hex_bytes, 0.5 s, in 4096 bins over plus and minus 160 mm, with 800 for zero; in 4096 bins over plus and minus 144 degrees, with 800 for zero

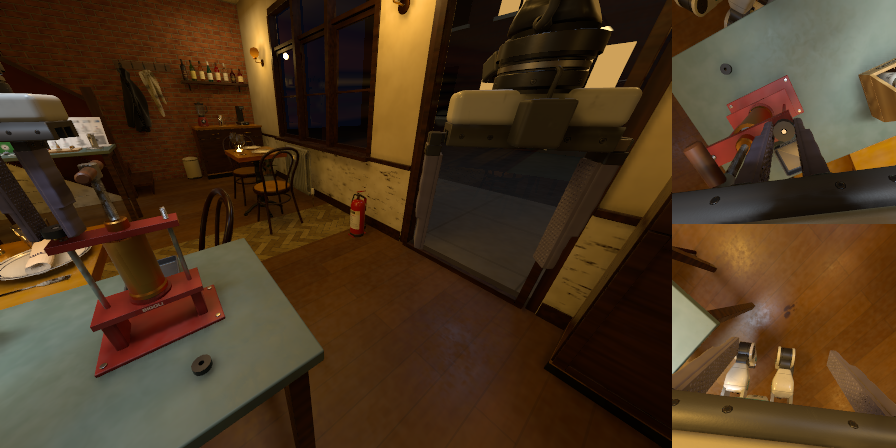R 178 152 235, 0 100 0, 96 0 -29, 128. L -398 152 279, 0 100 0, -94 0 -33, 29. Base. Head 17 27. Camera 394, 0 46 89, 100 0 0

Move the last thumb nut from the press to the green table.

8008008008008008000007FF7F77FD7FE80348FFFF800800800800800
